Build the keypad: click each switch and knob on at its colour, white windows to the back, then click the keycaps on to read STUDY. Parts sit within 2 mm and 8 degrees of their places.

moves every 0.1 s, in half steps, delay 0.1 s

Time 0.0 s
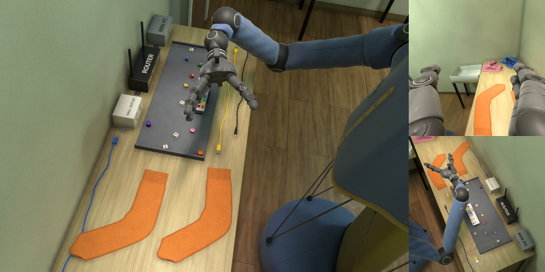C552 R530694424504506400403523498152t500408677i515590678m485590678e602755554

R500498497
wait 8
R502498496501500502500t500501500i500499500m500499500
R502500499508500504500t500509500i500491500m500491500
R500500500516502511500t500512500i500488500m500488500
R500504503525500524500t500511499i500489499m500489499
R498508507535498536500t500508499i500490499m500490499
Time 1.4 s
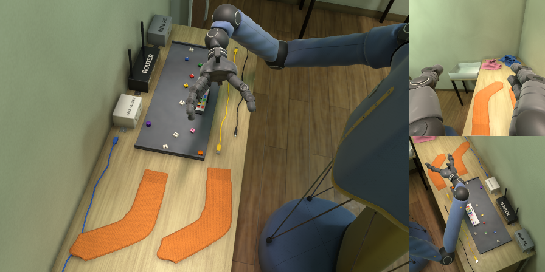C552 R530695425503512401402519500142t500417677i515581679m485581679e600751557

R496512511545494546500t500506500i500489500m500489500
R496514511552488556500t500506500i500488500m500488500
R496516511554482559500t500506500i500488500m500488500
R496518511555478556500t500507500i500488500m500488500
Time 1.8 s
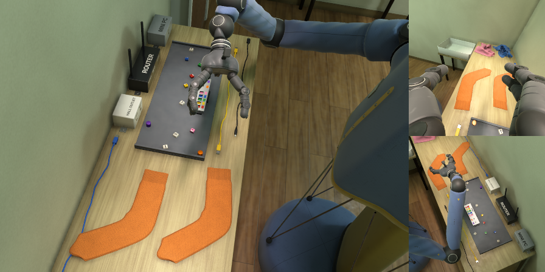C552 R529699427497546411402480493116t500427677i515566678m485566678e589721567

R496518511556476555500t500508500i500488500m500488500
R496518511557472552500t500509500i500488500m500488500
R496518511554470545500t500509500i500488497m500488497e459368496
R497516510550470540500t500509500i500488492m500488492e468364494
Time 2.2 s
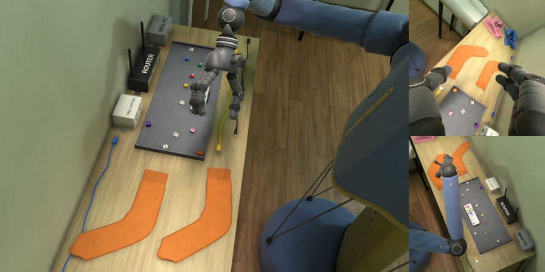C552 R528704431488572431418454466095t500436677i515553678m485553678e581700568

R497516510550466537500t500510500i500487486m500487486e473354490
R496520508550462537500t500510500i500488486m500488486e479356486
R494522509550460533500t500511495i500489490m500489490e482366476
R496518511547458530500t500512489i500490495m500490495e484382469
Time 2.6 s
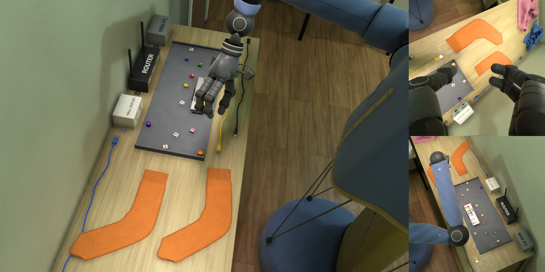C552 R526710434478589460451454426062t500449677i515534663m485534663e574663564

R496524511545456526500t500512485i500491499m500491499e490394470
R497524510540458523500t500512487i500490500m500490500e501386472
R496520511536458518500t500509492i500495500m500495500e511370472
R497520512535454516500t500507497i500495500m500495500e519362466
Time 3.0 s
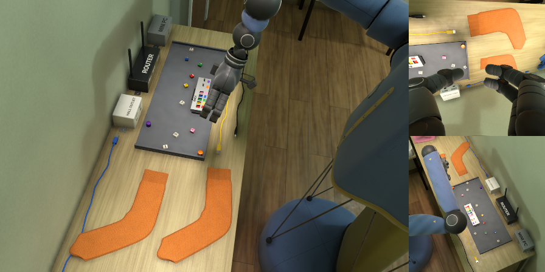C552 R525716438470593481486476404034t500466660i515522660m485522660e573637557

R497522512532452513500t500505500e525366464
R495524514530452510500t500505500e528382464
R494522515526452508500t500508500e518434477
R494522515523450508500e508482497
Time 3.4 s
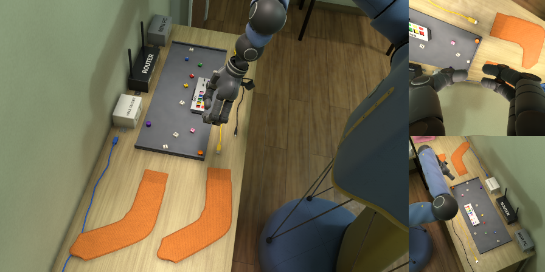C552 R523722441465593492523500403024t500473659i515519660m485519660e578612549

R494524515521448504500t500505500e502506509
R495524516518450504500t500502498i500497498m500497498e503516518
R494524515517448502500t500502500i500500499m500500499
R495526514517448502500t500501500i500501500m500501500e501538532
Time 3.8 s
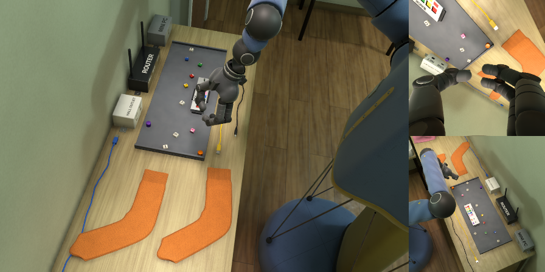C552 R522726445465593492554514417017t500479658i515518660m485518660e578613550

R494524515514448502500e502546536
R492526516513446500500e508536537
R492524516512446499500e511524532
R495524514510446500500e512524529
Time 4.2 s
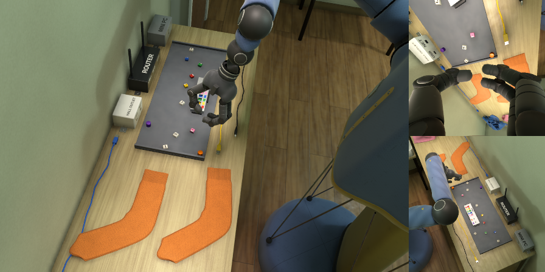C552 R520732449468594489582522447017t500479658i515519660m485519660e579620556

R494524515510446500500e510522527
R492524516509448498500e508520524
R491524514509446498500e506516518
R494524515509446498500
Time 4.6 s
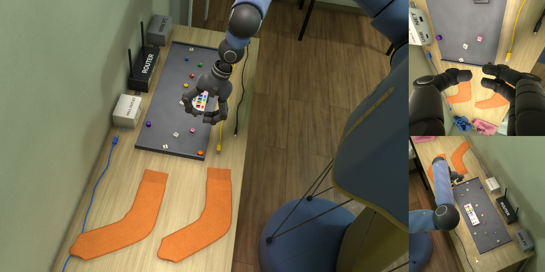C552 R518738452474595484596524485017t500479658i515519660m485519660e581623561

R494524515512448499500
R494524515512446499500
R494524515513446498500
R494524515513446498500e489492478
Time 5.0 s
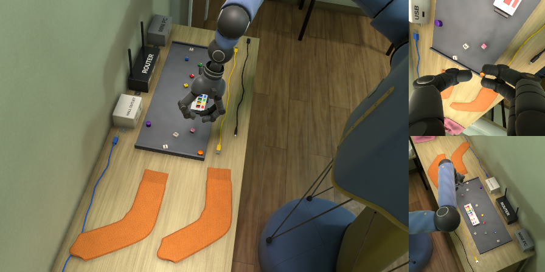C552 R517745456484597482592521532017t500479658i515519660m485519660e580625561

R491524514516446498500
R491522512516446498500
R492522513518446497500
R492524513518446497500
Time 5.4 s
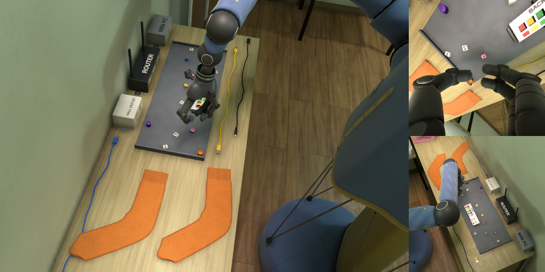C552 R515750460491599487575516564017t500479658i515519660m485519660e577622555

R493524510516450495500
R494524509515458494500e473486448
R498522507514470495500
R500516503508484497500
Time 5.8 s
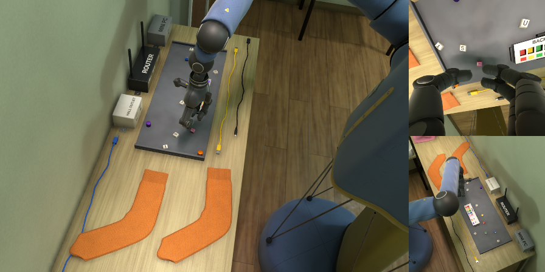C552 R514756463498600498544503590017t500479658i515519660m485519660e571618542

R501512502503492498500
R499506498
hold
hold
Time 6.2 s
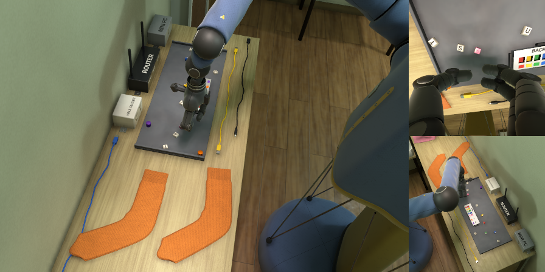C552 R514759464500600500539500592017t500479658i515519660m485519660e570619541

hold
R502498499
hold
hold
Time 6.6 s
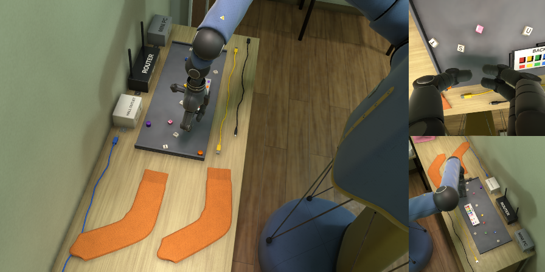C552 R514759464500600500539500592017t500479658i515519660m485519660e570619541

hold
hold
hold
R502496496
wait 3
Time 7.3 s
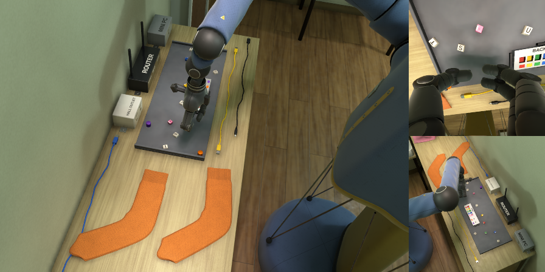C552 R514759464500600500539500592017t500479658i515519660m485519660e570619541

R494496499501504502500
R484496505501508502500
R462496513500516503500
R441498522500526503500
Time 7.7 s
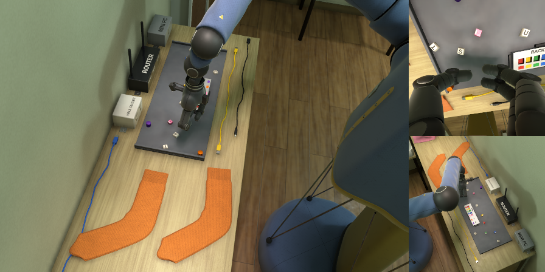C552 R511758465499600500543500590017t500479658i515519660m485519660e570619541

R430498527500530500500
R435498524502528499500
R455498516502522499500
R476498508500512500500
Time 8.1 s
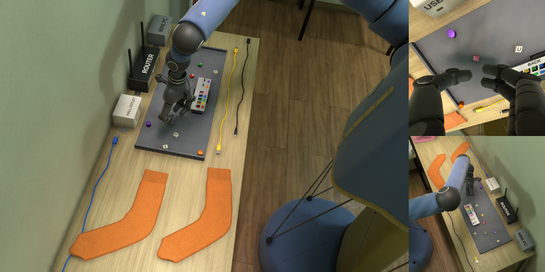C552 R497759470500600500561500579017t500479658i515519660m485519660e567623540

R491498502500504500500
hold
hold
hold
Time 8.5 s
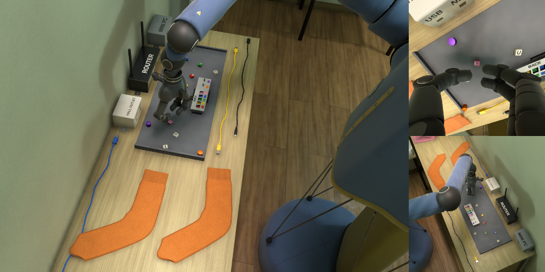C552 R495759471500600500564500577017t500479658i515519660m485519660e567625539

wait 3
R502504499
R500512500500498500500
R499522498
R500530497500498500500e491520494
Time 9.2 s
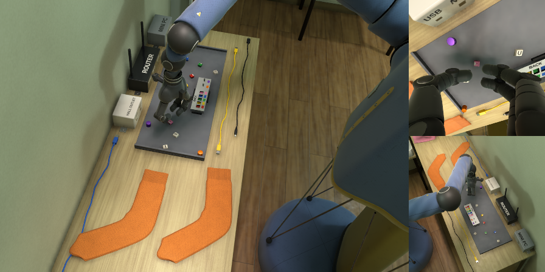C552 R495760471500600500563500577017t500479658i515519660m485519660e566626539

R502532499
R502526499
R500512497
hold
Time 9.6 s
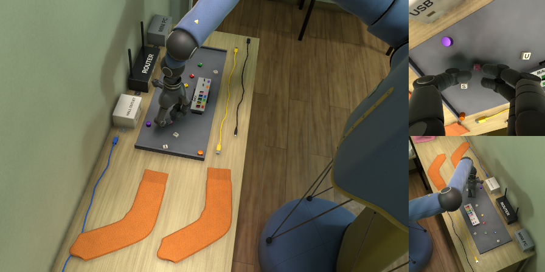C552 R495767471500600500563500578017t500479658i515519660m485519660e565629539

hold
R502498499
hold
R502502499
R500506497
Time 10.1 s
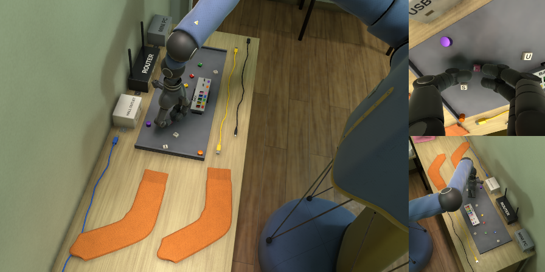C552 R495767471500600500563500578017t500479658i515519660m485519660e565630539

R500508497
R500508497
R502508499
R502508499
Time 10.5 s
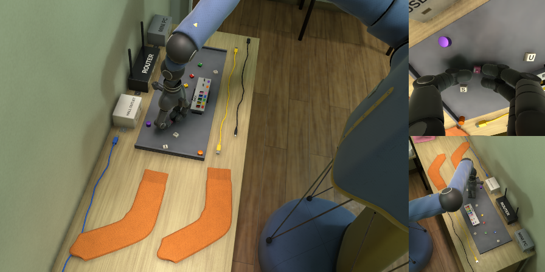C552 R495770471500600500563500578017t500479658i515519660m485519660e564631538

R502506499
R500506497
R499506498
R499506498
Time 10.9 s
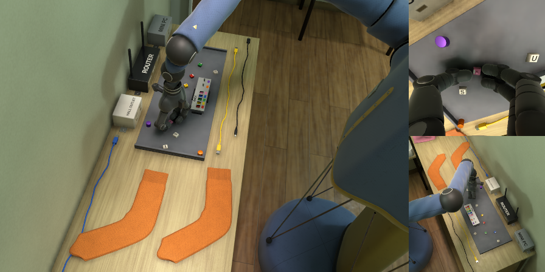C552 R495772471500600500563500578017t500479658i515519660m485519660e564632538

R502506499
R502498499
hold
R500498497
hold
Rt500500501
hold
Rm500500501
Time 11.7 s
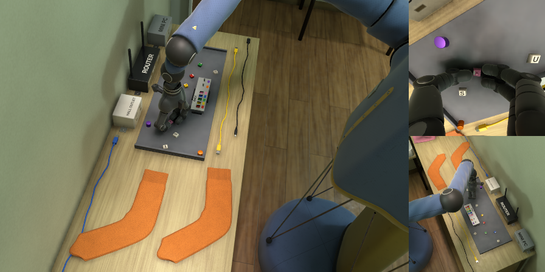C552 R495772471500600500563500578017t500480659i515519660m485519660e563633538

R503494498
R503488498500498500500t500502500i500498500m500498500
R502488496t500505500i500495501m500495500
R502490496m500495500
Rt500504500i500495500m500495500
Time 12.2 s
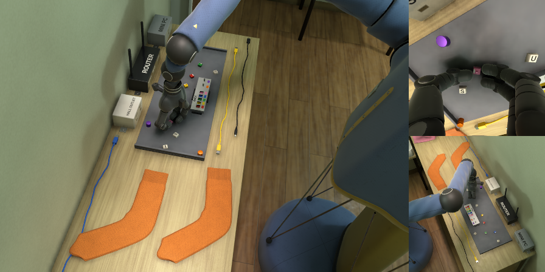C552 R495771471500600500562500578013t500482659i515517660m485518660e564632539

Rt500504500i500494500m500495500
Rt500499500i500499500m500495500
Ri500499499m500495500
Rt500501499i500498499m500500499
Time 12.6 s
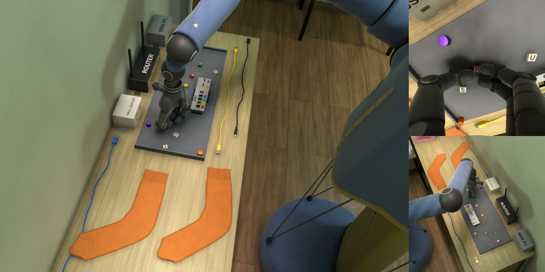C552 R495770471500600500562500578006t500485660i515514661m485511660e564631539

Rt500503498i500496498m500500499
Rt500504498m500499499
Rm500499499
hold
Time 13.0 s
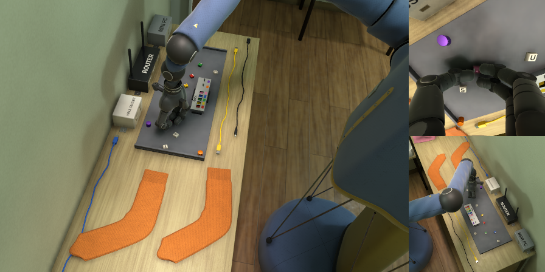C552 R495770471500600500562500578005t500484659i515514661m485509659e564632539

R504490502502504506500
R510482507501510514500
R526470528500526520500
R543460550497544522500
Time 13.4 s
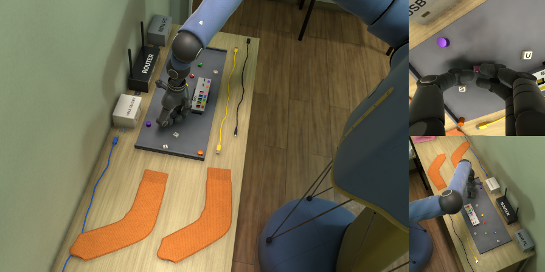C552 R496768473493600501566504575005t500484659i515514661m485509659e566630542

R557462572493564520500
R565476586488578514500e577506610
R568490594485584504500e576516601
R568498594485586494500e571524592
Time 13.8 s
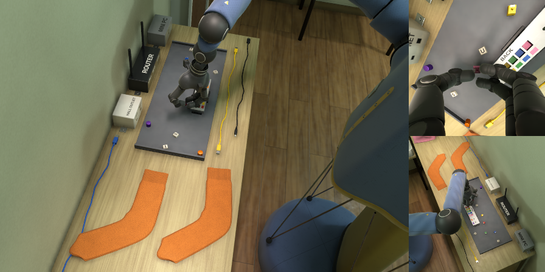C552 R510761493481598501595518524005t500484659i515514661m485509659e585629569

R560504583488576484500e554524565
R549506568492564479500
R530506543496542478500
R516506521497522480500
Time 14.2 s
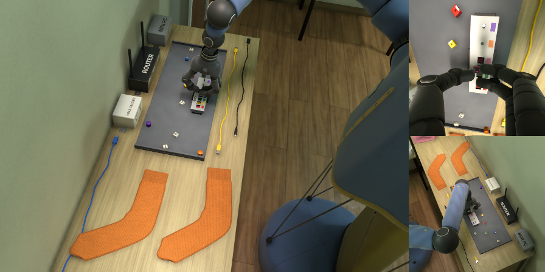C552 R521763507492600500597508479005t500484659i515514661m485509659e594633579

R505504506499508486500
R502502499
hold
hold
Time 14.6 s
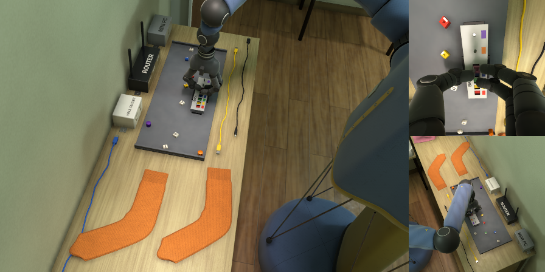C552 R522764509500600500596500473005t500484659i515514661m485509659e593634579

hold
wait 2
R499500498500496500500
R497504500500494500500
R499508498
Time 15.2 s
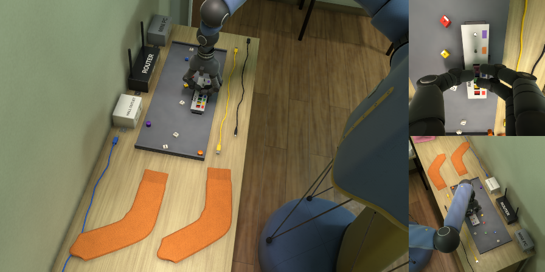C552 R522764509500600500597500475005t500484659i515514661m485509659e593634579

R500508497
R502506499
R502506499
hold
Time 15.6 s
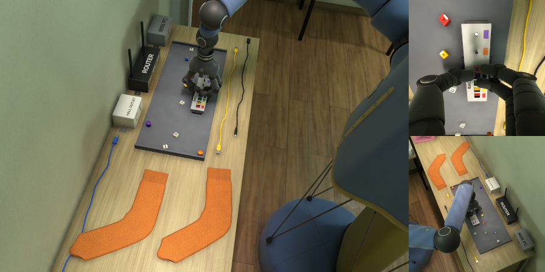C552 R522766509500600500597500476005t500484659i515514661m485509659e592636579

R502502499
R502502499
hold
hold
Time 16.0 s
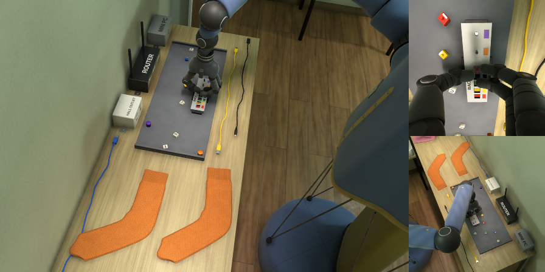C552 R522767509500600500597500476005t500484659i515514661m485509659e592636579

R500500497t500506497i500492496m500497499
R499504498t500511494i500488494m500494497
R499508498t500514491i500486492m500492495
R499514498t500514492i500485492
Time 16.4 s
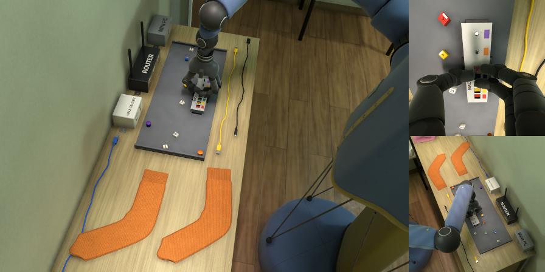C552 R521767509500600500597500476002t500485659i515515661m485505657e592636578

R502520499i500484492m500496498
R502524499500498500500m500498500
Rt500514492i500484494
R503522498500500500500
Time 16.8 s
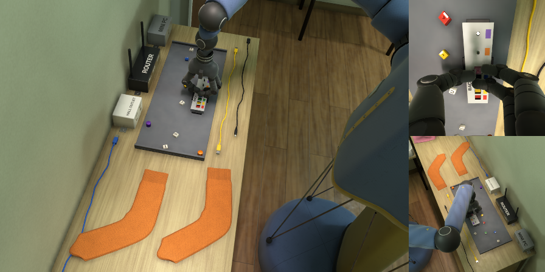C552 R521768509500600500597500477000t500486657i515517659m485501655e591637578

hold
hold
R504514499t500507497i500491498
R506506498t500499500i500499500
R506500498t500498500i500501500m500502500
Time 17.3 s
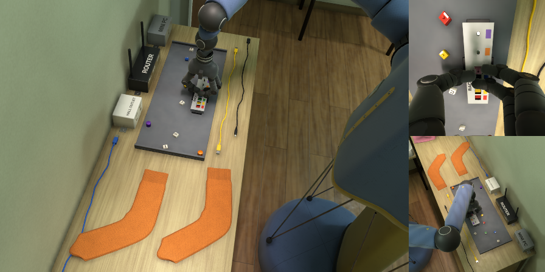C552 R521768509500600501597500477000t500486657i515517659m485501655e591637578

R506492498t500497500i500503500m500503500e504494502
Rt500497500i500504500m500504500
R502492496t500498500i500501500m500505501
R500496497i500498500m500511503
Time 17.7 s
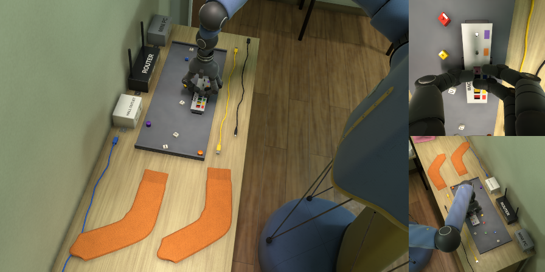C552 R522767509500600500597500477006t500483657i515519659m485504655e592635578

Rt500499501i500498501m500511504
Rt500497501i500500501m500511504
R502492499501500502500
R501486502502504506500i500501500
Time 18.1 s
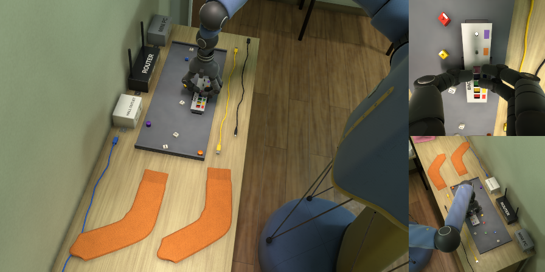C552 R522767509500600500597500477012t500481658i515518660m485515658e592635578

R496476515504514515500i500501500m500502501
R490472537505528524500
R480476567502550526500
R474486592498568524500m500501500e561516554
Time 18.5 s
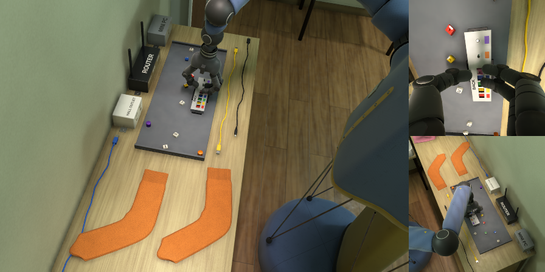C552 R520763513490599503594511466017t500479658i515519660m485518660e597634582

R468492607493578520500e558524551
R463494613488582514500e552532546
R462500616482584503500e535536534
R463506613481582494500e513534518
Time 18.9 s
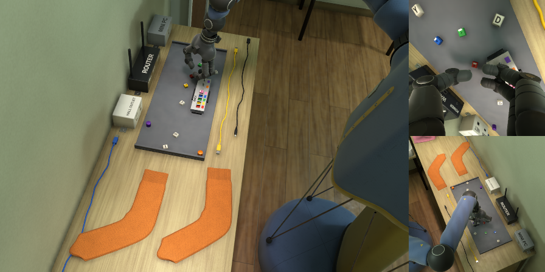C552 R513761536479597507558518421017t500479658i515519660m485519660e609638593

R466512598485572486500
R472516579487558480500
R482512549492536479500
R491508524495518484500
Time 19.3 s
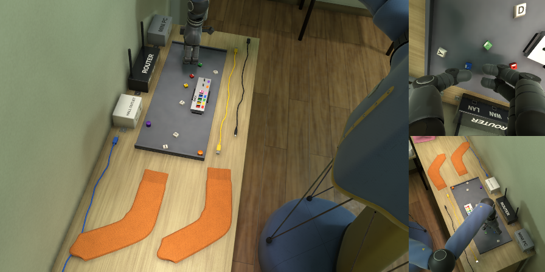C552 R505765560494600502506502400017t500479658i515519660m485519660e607645593

R498500504498508491500
hold
hold
R500498497
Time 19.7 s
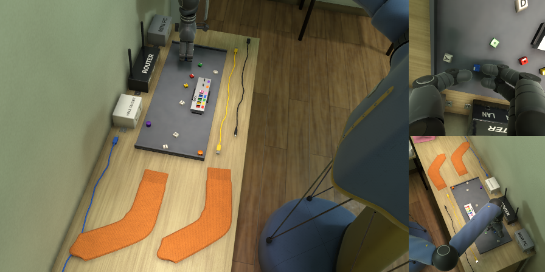C552 R505765562500600500500500400017t500479658i515519660m485519660e604646591

hold
hold
hold
R499500498
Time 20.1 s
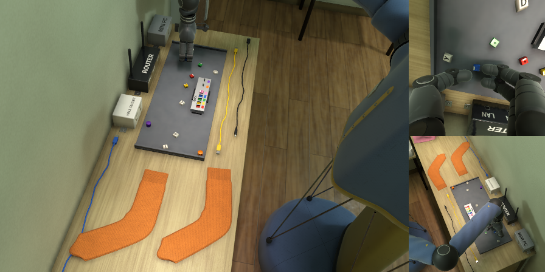C552 R505765562500600500501500400017t500479658i515519660m485519660e604646591

R496502498
R496504498
R498508497
R499512498
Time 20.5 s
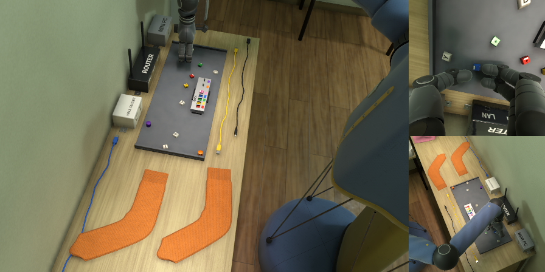C552 R504767562500600500501500400017t500479658i515519660m485519660e603647591

R499512498t500504500i500496500m500496500
R499508498t500505500i500495500m500495500
R500504497t500505500i500495500m500495500
R503502498t500504500i500495500m500495500
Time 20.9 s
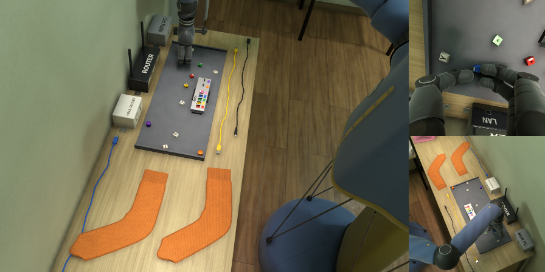C552 R503770562500600500501500400010t500483658i515515660m485516660e602649591

Rt500503500i500495500m500495500
Rt500498500i500499500m500495500
R500498497i500500499m500495500
Rt500501499i500498498m500500499
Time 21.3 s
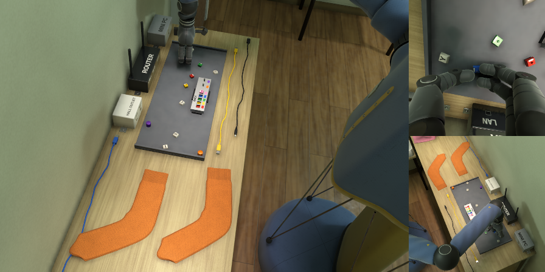C552 R504770562500600500501500400006t500483659i515513661m485509660e603649591

Rt500504498i500496498m500500498
Rm500500499
hold
R500496497
